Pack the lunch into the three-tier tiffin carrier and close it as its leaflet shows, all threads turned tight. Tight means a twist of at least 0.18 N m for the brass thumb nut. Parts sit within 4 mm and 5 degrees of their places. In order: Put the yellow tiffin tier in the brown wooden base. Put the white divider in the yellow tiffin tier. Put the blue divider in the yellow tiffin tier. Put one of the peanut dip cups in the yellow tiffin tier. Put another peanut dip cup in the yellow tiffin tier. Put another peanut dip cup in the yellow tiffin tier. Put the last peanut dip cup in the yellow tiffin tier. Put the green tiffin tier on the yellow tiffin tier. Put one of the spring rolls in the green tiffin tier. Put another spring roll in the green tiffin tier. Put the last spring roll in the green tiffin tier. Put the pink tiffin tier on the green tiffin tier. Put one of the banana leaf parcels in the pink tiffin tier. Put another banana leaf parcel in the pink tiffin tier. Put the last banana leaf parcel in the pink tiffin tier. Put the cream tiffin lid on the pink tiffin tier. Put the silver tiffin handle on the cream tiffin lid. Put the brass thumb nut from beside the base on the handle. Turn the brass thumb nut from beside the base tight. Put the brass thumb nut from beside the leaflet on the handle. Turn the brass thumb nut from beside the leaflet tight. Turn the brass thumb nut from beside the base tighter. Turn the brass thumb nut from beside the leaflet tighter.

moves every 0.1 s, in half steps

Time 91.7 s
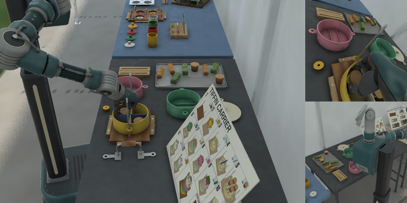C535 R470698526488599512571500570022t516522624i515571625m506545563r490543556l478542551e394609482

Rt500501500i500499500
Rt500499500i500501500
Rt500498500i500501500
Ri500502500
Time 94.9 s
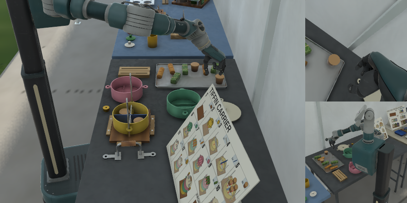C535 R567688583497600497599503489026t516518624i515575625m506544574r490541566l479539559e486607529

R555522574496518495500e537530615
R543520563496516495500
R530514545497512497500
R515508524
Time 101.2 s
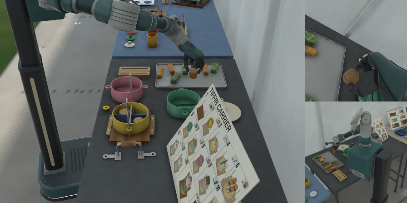C535 R542688588499600495594499465023t515521624i515572625m506545563r490542556l478541551e473606537

B497513500
hold
hold
hold
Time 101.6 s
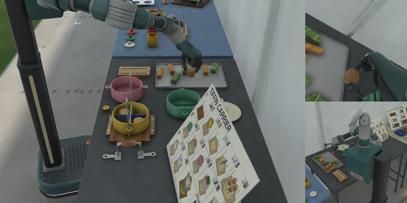C535 R541689588498600496594500465023t515521624i515572625m506545563r490542556l478541551e471606540

hold
hold
hold
hold
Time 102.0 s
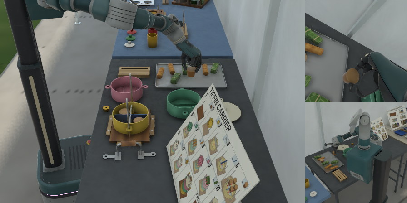C535 R541688589499600495594500465023t515521624i515572625m506545563r490542556l478541551e471606540

hold
R498480501500502500500
R496458501500504500500
R492432496500506500500
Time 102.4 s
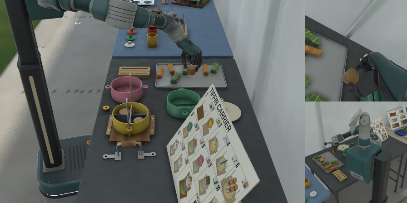C535 R541684589498600496593500464023t515521624i515572625m506545563r490542556l478541551e471604539

R484416487500508500500
R472412474500510500500
R458418457500512500500e464462455
R445432444500512500500
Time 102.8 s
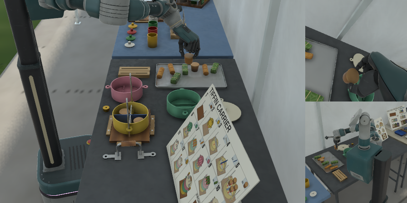C535 R536667583499600496590499457023t515521624i515572625m506545563r490542556l478541551e465597531

R436450437500510500500
R432468429498510501500
R428480425500510503500
R428490425500510503500
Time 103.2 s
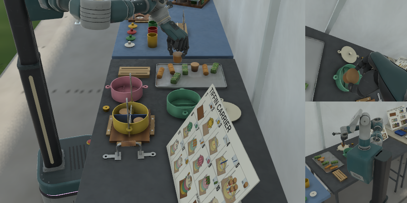C535 R522659568498600496587500450023t515521624i515572625m506545563r490542556l478541551e450596517

R427496423500508500500
R427498423500508500500
R425498424498508501500
R427500426498508501500
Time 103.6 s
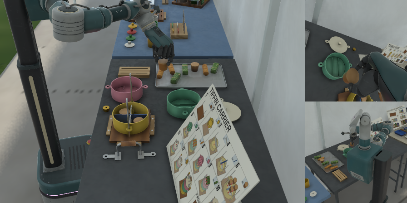C535 R506658551498600496583499445023t515521624i515572625m506545563r490542556l478541551e430600506

R427500426500508503500
R425500424501510502500
R425500424500510500500
R425504424498508501500e384528493
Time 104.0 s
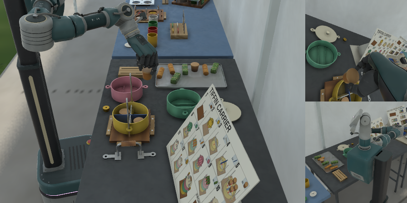C535 R491659534498600496580500439023t515521624i515572625m506545563r490542556l478541551e406604500

R428510425498508501500
R431522428500510500500
R432536432498512501500
R444546443498510501500
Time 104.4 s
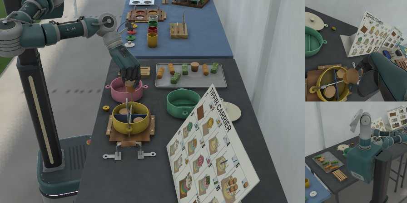C535 R476663518497600496575500434023t515521624i515572625m506545563r490542556l478541551e384608501

R456558454500510500500e445506513
R468568469500510500500e471512509
R480572483498508501500
R491560492498506501500
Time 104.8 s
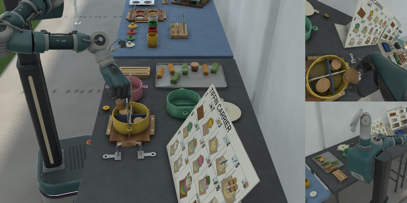C535 R469677511496600496570500429023t515521624i515572625m506545563r490542556l478541551e377609503

R499544498
R500522503
hold
hold
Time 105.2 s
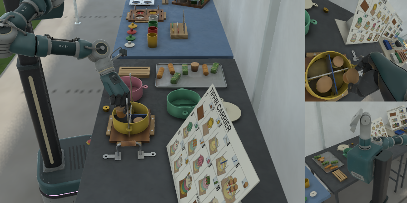C535 R469684510496600496569500428023t515521624i515572625m506545563r490542556l478541551e379610503

hold
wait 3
R501500502
R504500502
hold
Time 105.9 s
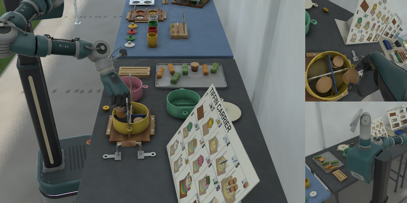C535 R469684510496600496569500428023t515521624i515572625m506545563r490542556l478541551e379610503

hold
hold
R502510506499498498500
R503524510499496498500
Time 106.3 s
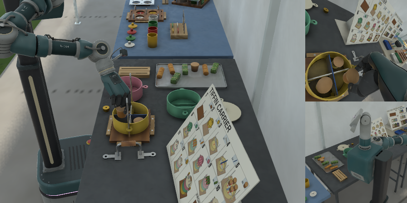C535 R470684511496600496570500428023t515521624i515572625m506545563r490542556l478541551e380610502

R505538509
R504544505500498500500
R501542502e530486493
R500536503499498498500e536480493
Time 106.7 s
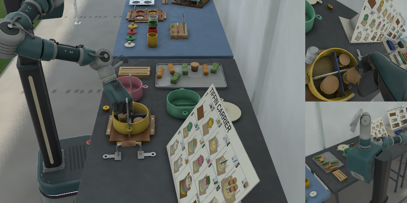C535 R470693511496600496571500429023t515521624i515572625m506545563r490542556l478541551e385609501

R498530504e532482494
R498520501e520488496
R498510501
hold
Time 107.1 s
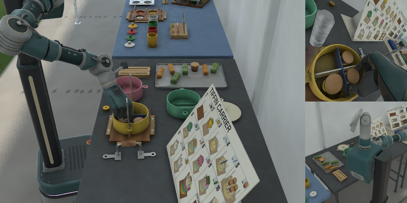C535 R470698511497600496571499430023t515521624i515572625m506545563r490542556l478541551e390606500

hold
hold
Rt500506499i501494499
Rt500499500i500499500
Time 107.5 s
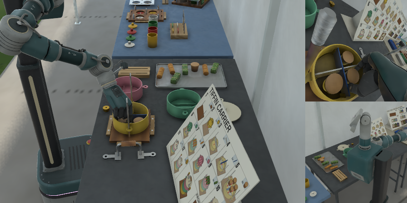C535 R470698511497600496571499430023t515521624i515572625m506545563r490542556l478541551e390606500

Ri500501500
Rt500499500i500502500
Rt500499500i500502500
hold
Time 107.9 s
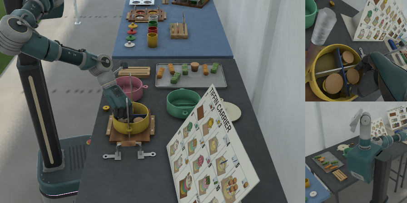C535 R470698511497600496571499430026t515518624i515574625m506545563r490542556l478541551e390606500

R500490503
R500472503i500502500e497482500
R500452503m500499502r500499502l500499501e487476500
R500440503503500500500m500499506r500500504l500499503
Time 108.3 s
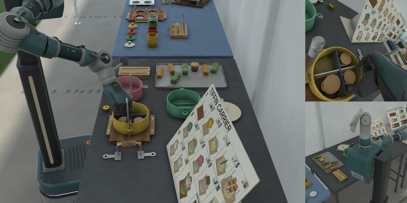C535 R470693512497600496571499430027t515518624i515575625m506545563r490542556l478541551e388603500

R498424501r500499503
R498406501502500499500m500500506r500499507l501499505
R502396506503500497500m500500506r500499505e457490508
R508392512503500497500l500500503
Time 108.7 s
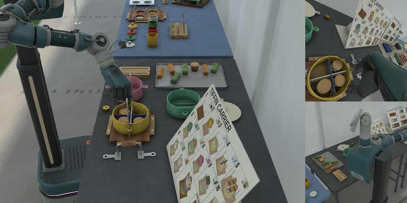C535 R470674512498600498571500430027t515518624i515576625m506544571r490540563l478540556e379600502

R519402528503500497500r500500502l500500502
R536420551503500497500r500500502e535508491
R552440571505500496500m500500501
R560458583505498496500l501500501
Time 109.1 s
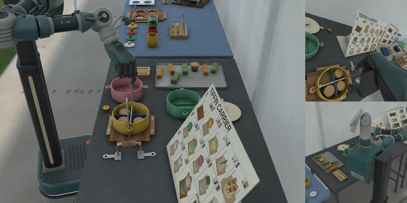C535 R477656521501600500571499430027t515518624i515576625m506544574r490540566l478540558e385601501

R564474590503498497500
R563486593503500497500
R565494592503500497500l500499501
R562498592503500497500
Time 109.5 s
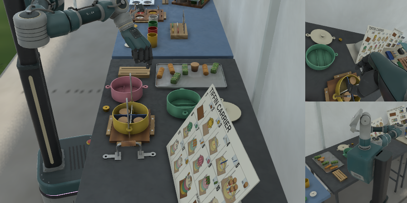C535 R491652540503600503572500431027t515518624i515576625m506544574r490541566l479539559e410601500

R562498592503498497500
R561500593503498497500
R561500593502500496500
R562498592502500496500
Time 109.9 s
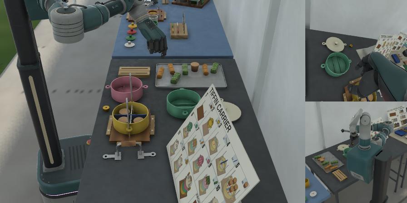C535 R504652560504600505572500431027t515518624i515576625m506544574r490541566l478539560e435601508

R561498590502498496500e596494555
R558498590503498497500e589492561
R559498591505500496500e584496565
R559500591503500495500e575502570
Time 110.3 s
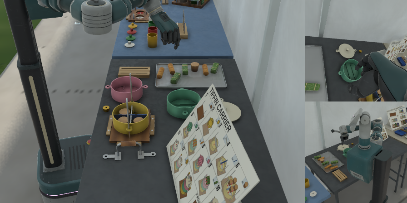C535 R518652579506600507573501431027t515518624i515576625m506544574r490541566l478539560e456600522

R559498591e571500574
R559498591503498497500e565502576
R559500591505498496500e557502580
R558506590503500495500e553504581
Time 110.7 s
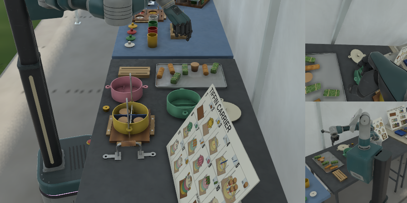C535 R532652599507599509573501432027t515518624i515576625m506544574r490541566l478539560e470600539

R557516585503500495500e546512585
R556528584503498495500e539518583
R550546578503498495500e532528581
R543564569503498495500e525534576
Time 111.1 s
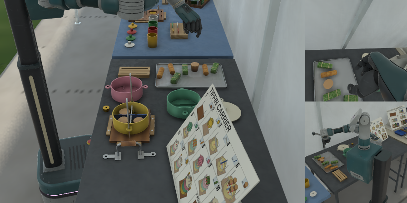C535 R544658617510599511574500432027t515518624i515576625m506544574r490541566l478539560e479603557

R534584555505498496500
R525594539505498493500
R514600522
R505602512503500495500e496552527
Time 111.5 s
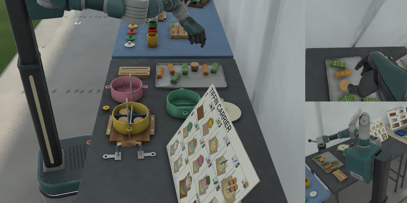C535 R551678627512598514574500433027t515518624i515576625m506544574r490541566l478539560e481613568

R500588506e494540518
R498562501
R497534500502498499500
R497512500
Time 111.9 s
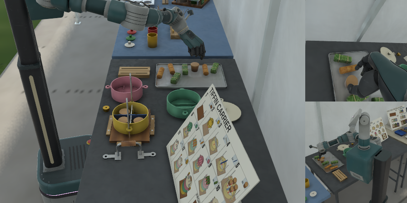C535 R552692628514598516574500433027t515518624i515576625m506544574r490541566l478539560e480620571

R496502498
hold
hold
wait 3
R496498501
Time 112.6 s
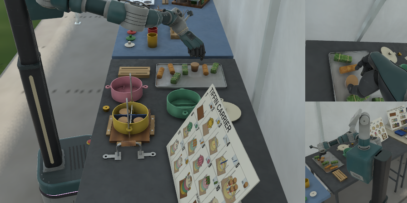C535 R551693627514598516575500433027t515518624i515576625m506544574r490541566l478539560e480620571

hold
R496498501
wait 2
R497506500t500497500i500503500
R497514500t500493500i500506500
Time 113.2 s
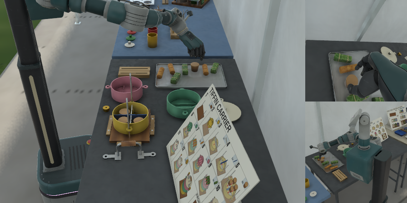C535 R551693627514598516575500433027t515517624i515576625m506544574r490541566l478539560e480621571

R496516501t500494500i500506500
R496516501
R496520498
R496524498
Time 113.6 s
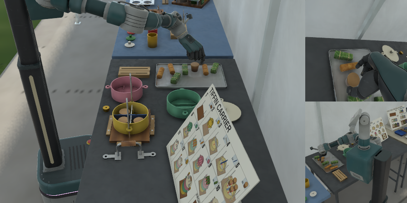C535 R551697627514598516575500433036t515512624i515582625m506544574r490541566l478539560e480623571

R497526500499502498500
R497524503
R497514503
hold
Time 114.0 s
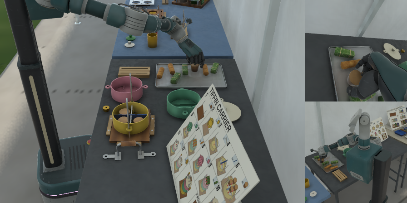C535 R551702627514598515574500433036t515512624i515582625m506544574r490541566l478539560e479626573

hold
Rt500504500i500497500
Rt500506500i500495500
Rt500506500
Rt500504500i500495500
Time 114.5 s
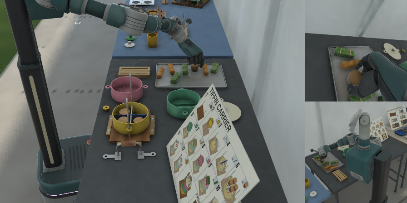C535 R551702627514598515574500433029t515517624i515578625m506544574r490541566l478539560e479626573

Rt500504500i500495500
Ri500495500
Rt500504500i500495500
Rt500504500i500495500
Rt500502500i500497500
Rt500506499i501493499m500500498r500500498l501501498
Rt501510498i502489497m500500497r500500497
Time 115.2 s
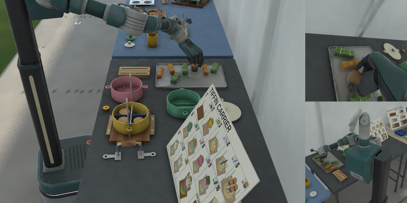C535 R551702627514598515574500433023t515520625i515573626m507544574r490541566l478539559e479626573

Rm500500497l501501497
R497496500t501512498i501488498m500500497r500500497l501500497
R497484500t501513498m500500497r500500497
R498470501i501488498m500500497l500500498
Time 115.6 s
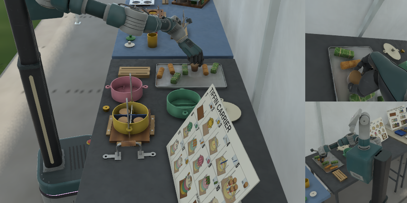C535 R551701627514598515574500433022t515521624i515571626m507544570r490540562l479539556e479625572

R497462500m500500497r500500497l500500498e505476490
R495460491i502487497m500500497l500500498
R491464468t501513497m500500497r500501497l500501498
R485470445i501487497m500500497r500501497l500501498
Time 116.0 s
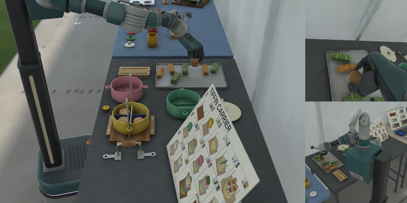C535 R550693624515598515574500433022t515521624i516571626m507544566r490540559l479540553e480621567

R480472420
R473472407m500501498r500501498l500501498
R473474400500502503500e468472409
R473474400e463470413
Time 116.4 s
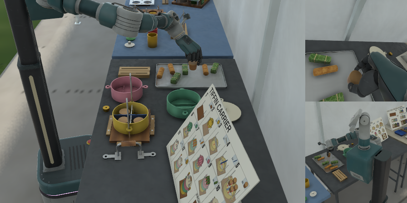C535 R545688604514598515574500432022t515521624i515571625m507545563r490542556l478541551e474616549

R474472401r500502499e458472417
R473472400
R473470400500502500500
R470474400
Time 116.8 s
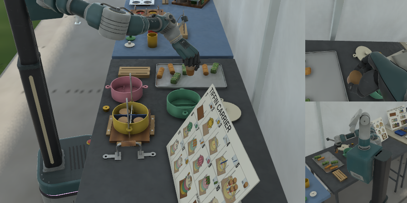C535 R540682582514598515573500432022t515521624i515571625m507545563r490543556l478541551e464611531

R468476401
R464478402498502501500
R455480404
R448484408
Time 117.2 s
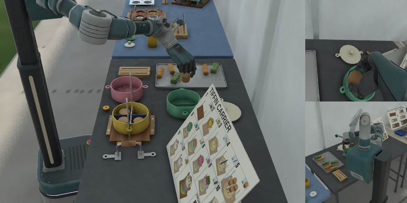C535 R533677561514598515572500431022t515521624i515571625m507545563r490543556l478541551e449607516

R439490413
R434494422500502500500
R432498432
R430504439
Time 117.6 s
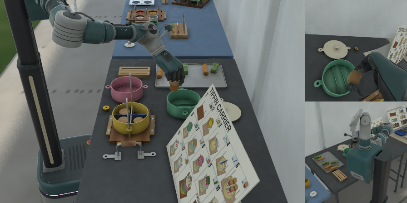C535 R519676543515598514572499430022t515521624i515571625m507545563r490543556l478541551e431604506

R426508447
R421510454501502502500
R419514461
R418516465e425484485
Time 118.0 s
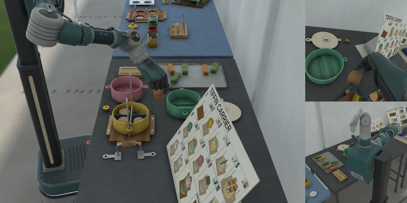C535 R503679533514598515571500429022t515521624i515571625m507545563r490543556l478541551e414600501

R417518471e423486489
R421518475
R436516481498502501500
R456512488
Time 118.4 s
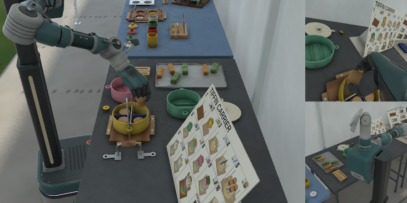C535 R487683527515598514570500429022t515521624i515571625m507545563r490543556l478541551e400596500

R478506495
hold
Rt500513497m500500499
R500498503
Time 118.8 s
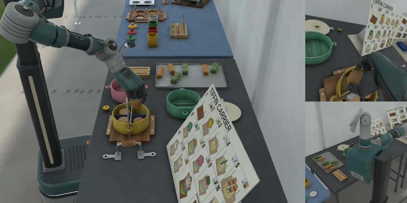C535 R485684526514598514570500429022t515521624i515571625m507545563r490543556l478541551e398596500

hold
hold
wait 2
R500500503
hold
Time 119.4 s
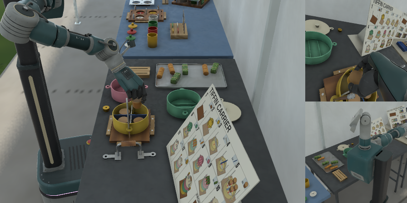C535 R485684526514598514570500429022t515521624i515571625m507545562r490543556l478541551e398596500

hold
hold
R500512503497498500500
R500526506496498501500
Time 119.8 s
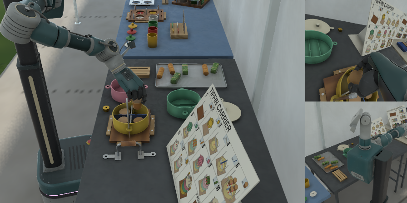C535 R485685526514598513571499429022t515521624i515571625m507545562r490543556l478541551e399596500

R501538507496498501500
R501544504
R500544503
R498538501
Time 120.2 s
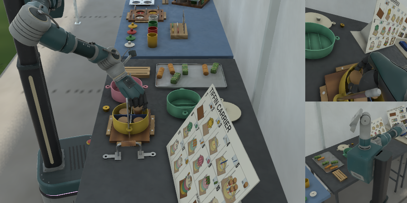C535 R485695527513598512571499430022t515521624i515571625m507545562r490543556l478541551e406598500

R497528503499500498500
R497520503
R498510501
hold
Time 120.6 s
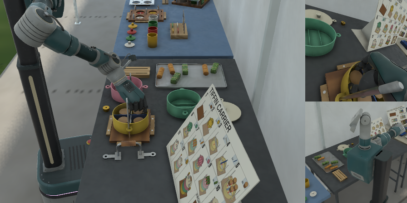C535 R485699527514598512571498430022t515521624i515571625m507545562r490543556l478541551e409599500

hold
hold
hold
Rt500506499i501494499
Rt499500500i500499500
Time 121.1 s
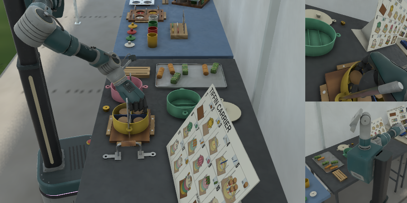C535 R485699527514598512571499430023t515520624i515571625m507545562r490543556l478541551e409599500

Rt500499500i500501500
Rt500499500i500502500
Rt500499500i500502500
hold
